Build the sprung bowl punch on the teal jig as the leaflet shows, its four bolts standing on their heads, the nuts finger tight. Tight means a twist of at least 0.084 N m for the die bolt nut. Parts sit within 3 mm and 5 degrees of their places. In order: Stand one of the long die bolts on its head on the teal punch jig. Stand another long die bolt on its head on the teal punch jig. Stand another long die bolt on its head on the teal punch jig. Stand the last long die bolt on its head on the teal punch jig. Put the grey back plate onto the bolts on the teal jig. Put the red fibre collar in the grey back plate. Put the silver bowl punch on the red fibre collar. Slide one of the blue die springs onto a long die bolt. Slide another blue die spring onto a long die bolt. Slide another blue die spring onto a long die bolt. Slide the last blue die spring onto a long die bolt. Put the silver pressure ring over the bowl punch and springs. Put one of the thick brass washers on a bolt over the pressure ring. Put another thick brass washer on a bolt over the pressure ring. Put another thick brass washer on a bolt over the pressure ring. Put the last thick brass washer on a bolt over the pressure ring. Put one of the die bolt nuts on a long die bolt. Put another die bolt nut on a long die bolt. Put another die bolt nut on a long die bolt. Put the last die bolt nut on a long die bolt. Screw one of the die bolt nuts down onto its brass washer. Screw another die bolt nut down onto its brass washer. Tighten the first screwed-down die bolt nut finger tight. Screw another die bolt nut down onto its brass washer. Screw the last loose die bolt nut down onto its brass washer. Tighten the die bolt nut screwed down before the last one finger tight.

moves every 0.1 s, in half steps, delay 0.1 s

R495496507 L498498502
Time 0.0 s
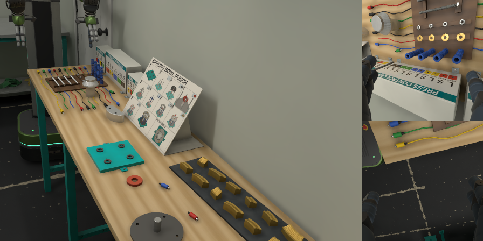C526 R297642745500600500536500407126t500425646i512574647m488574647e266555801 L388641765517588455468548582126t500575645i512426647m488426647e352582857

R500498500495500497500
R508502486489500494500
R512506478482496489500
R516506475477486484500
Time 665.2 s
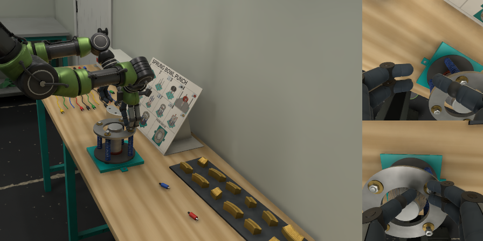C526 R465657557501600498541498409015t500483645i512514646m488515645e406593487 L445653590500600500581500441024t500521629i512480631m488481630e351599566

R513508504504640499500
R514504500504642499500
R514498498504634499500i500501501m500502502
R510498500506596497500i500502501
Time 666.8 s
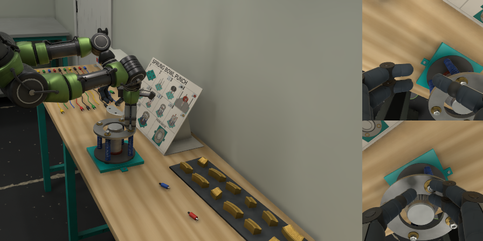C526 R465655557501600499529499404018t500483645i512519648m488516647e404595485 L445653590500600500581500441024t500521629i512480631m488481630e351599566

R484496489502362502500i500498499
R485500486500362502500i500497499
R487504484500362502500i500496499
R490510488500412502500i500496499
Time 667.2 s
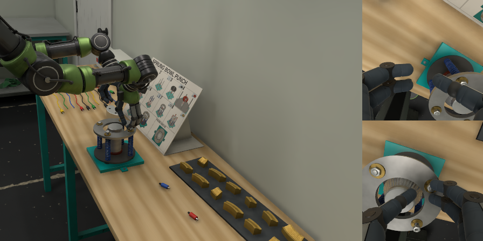C526 R463655555501600500590499455018t500483645i512519647m488516647e413587492 L445653590500600500581500441024t500521629i512480631m488481630e351599566

R494516499500498502500i500496499
R501516508498578500500
R506512511498622500500i500498500
R508510511500636500500m500502501
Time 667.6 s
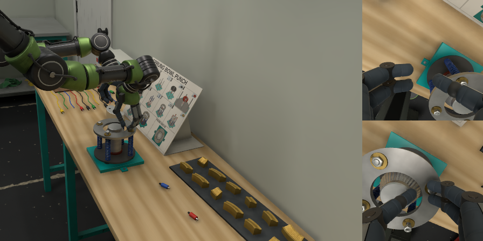C526 R464657556501600499580499440015t500483645i512514645m488515646e411588491 L445653590500600500581500441024t500521629i512480631m488481630e351599566

R510510510502640502500i500500501
R514510508502640502500i500501502
R515510506502640500500i500502502m500503502
R514506502502640500500
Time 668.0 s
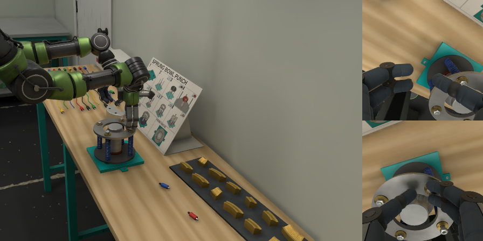C526 R466657557500600498512498401015t500483645i512514646m488515646e403595485 L445653590500600500581500441024t500521629i512480631m488481630e351599566

R515500495502640500500i500503502m500503502
R510496496504592499500
R498490500504506497500i500504502m500503502
R486490502504426497500
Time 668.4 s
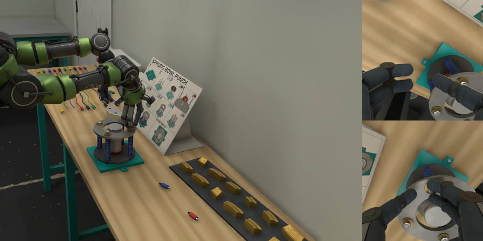C526 R468656557499600499458498409016t500483645i512515647m488517647e398598483 L445653590500600500581500441024t500521629i512480631m488481630e351599566

R480492501502382498500m500502501
R480494499502366500500i500502500m500499499
R479494496502362500500
R490496488502362502500
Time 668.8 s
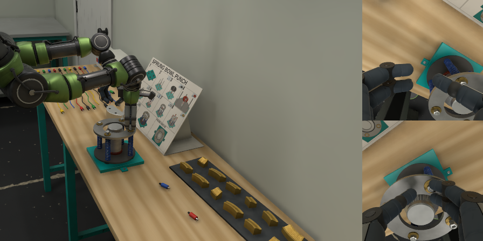C526 R465656557500600499529498404018t500483645i512519648m488517647e404595485 L445653590500600500581500441024t500521629i512480631m488481630e351599566

R506496477502362502500i500498499
R514496475502388502500
R511496482502430502500i500498499
R505496491500470502500
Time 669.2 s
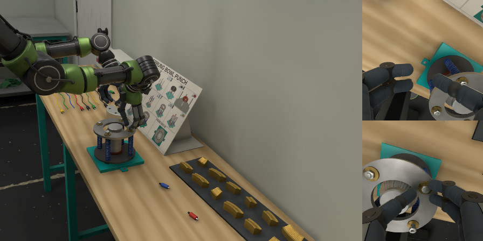C526 R467655554500600500583500444017t500483645i512517647m488516647e413587490 L445653590500600500581500441024t500521629i512480631m488481630e351599566

R499498496
hold
hold
R489484494500504498500 L499498494
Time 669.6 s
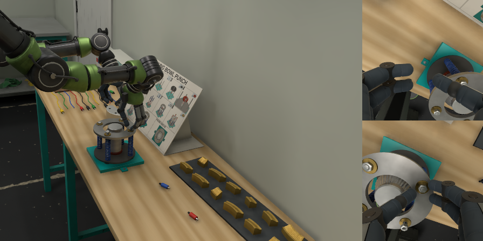C526 R467655554500600500585500447017t500483645i512517647m488516647e414586491 L445653590500600500581500441024t500521629i512480631m488481630e350599566

R477472486500510498500 L503498491
R448468470500522498500 L503498491
R423474456500534500500 L501498494500502500500
R406482447500540500500
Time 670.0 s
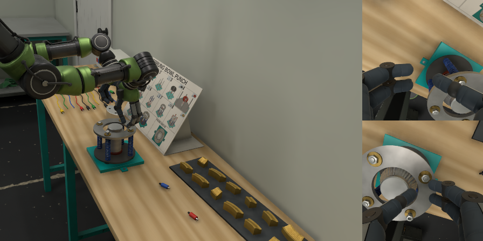C526 R460651550501600500579499439017t500483645i512517647m488516647e405594485 L445653589500600500580500441024t500521629i512480631m488481630e351599566

R408490449500540500500
R433508463500528500500
R462526478498516502500
R486526492
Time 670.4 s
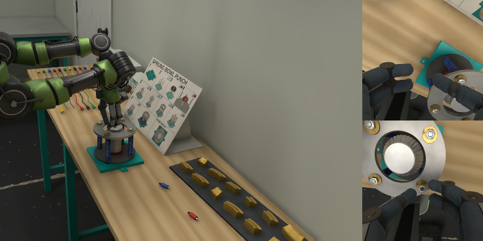C526 R448651543501600500566499425017t500483645i512517647m488516647e392602475 L445653589500600500580500440024t500521629i512480631m488481630e351599566

R496516499
hold
hold
hold
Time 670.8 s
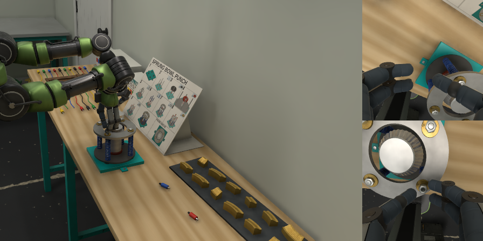C526 R448654543500600499566500425017t500483645i512517647m488516647e392602475 L446653589500600500580500440024t500521629i512480631m488481630e351599566

hold
hold
R485504505500454498500
R473508511502422500500
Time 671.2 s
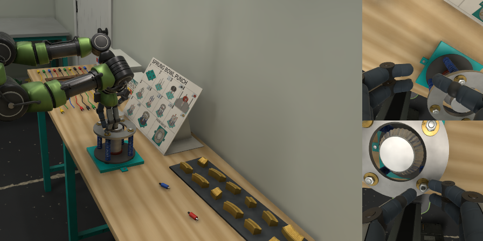C526 R447654543500600499569499428017t500483645i512517647m488516647e392602475 L445653589500600500580500440024t500521629i512480631m488481630e351599566

R476512516502464500500
R491512516500544500500
R504510511500610500500i500499500
R510506508500636500500m500499500
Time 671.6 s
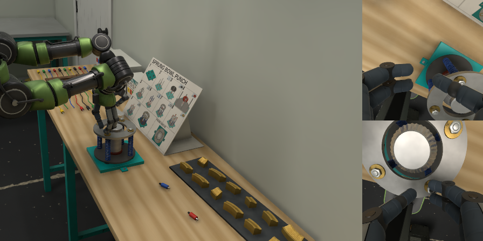C526 R445655546501600499566498425017t500483645i512516646m488518647e391602476 L446653589500600500580500440024t500521629i512480631m488481630e351599566

R513506506502642502500
R515504506502644502500m500497500
R516500501502644500500
R514494500504628499500i500504501m500496499
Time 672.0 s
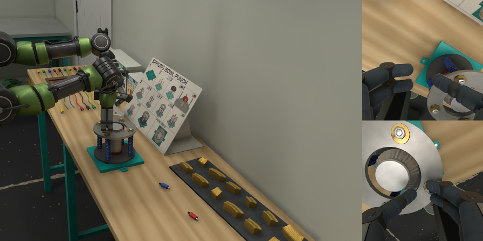C526 R448655546499600498489498401016t500483645i512513645m488518647e384605470 L445653589500600500580500440024t500521629i512480631m488481630e351599566

R504490501504552497500i500505502
R492486503504462499500
R482488501502394500500i500503501
R480492499502366500500m500501500
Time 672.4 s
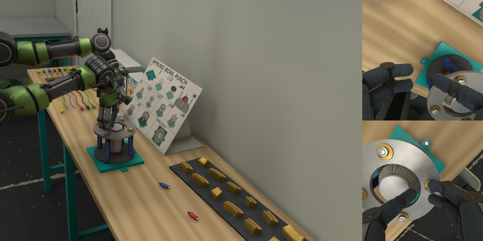C526 R448654547500600499488498401016t500483645i512517647m488515646e383605470 L445653589500600500580500440024t500521629i512480631m488481630e351599566

R479496496502360500500
R481498493502358500500i500499499
R483502487500358500500
R487506486500372502500
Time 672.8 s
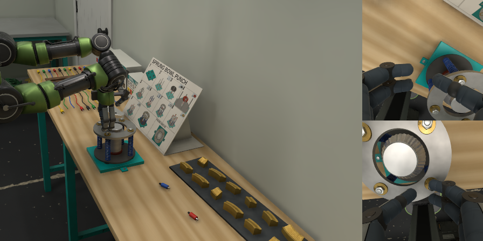C526 R445654546501600499565499424017t500483645i512517647m488516646e391603475 L445653589500600500580500440024t500521629i512480631m488481630e351599566

R495510495500450502500i500499500
R501512504500540502500
R508512509500608502500
R512512510500636502500
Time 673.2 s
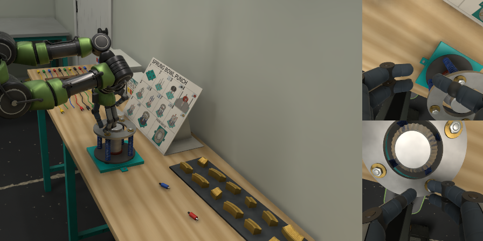C526 R445655546501600499566499425016t500483645i512514645m488516646e391602475 L445653589500600500580500440024t500521629i512480631m488481630e351599566

R515510507500644502500i500502502
R517508505500646500500i500504503
R518504501502646500500i500506504
R518498499502630498500i500508504
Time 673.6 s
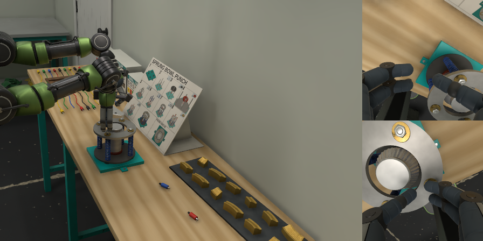C526 R448655547499600498489498401014t500483645i512511644m488516646e384605470 L445653589500600500580500440024t500521629i512480631m488481630e351599566

R508494499504552497500i500509505
R494492501502462500500
R486492498502394500500i500509504
R481496497502366500500
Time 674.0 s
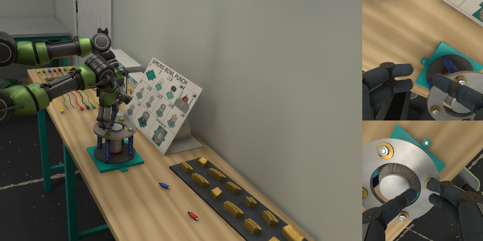C526 R448654547499600498488498401017t500483645i512517648m488516646e384605470 L445653589500600500580500440024t500521629i512480631m488481630e351599566

R481498495504360499500
R481500493502358500500
R484504489502358502500i500502500
R487508486500372502500i500500499
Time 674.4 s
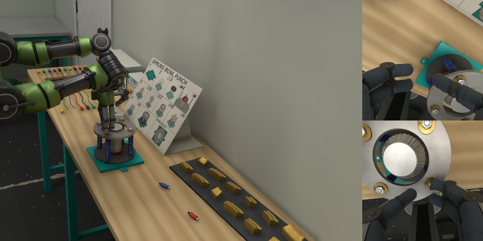C526 R445654546501600499565498424019t500483645i512521649m488516646e391603475 L445653589500600500580500440024t500521629i512480631m488481630e351599566

R495514495500450502500i500499499
R501516504500540502500i500498499
R508516511500608502500i500498499
R512514510500636502500i500498500
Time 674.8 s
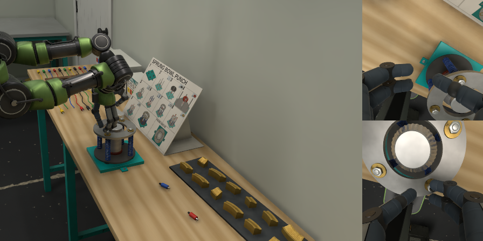C526 R445654546501600499566499425017t500483645i512518646m488516646e391602475 L445653589500600500580500440024t500521629i512480631m488481630e351599566

R514512508500644502500
R515510504502646502500i500500502
R516506499502646500500i500501503
R516500497504630499500i500503504
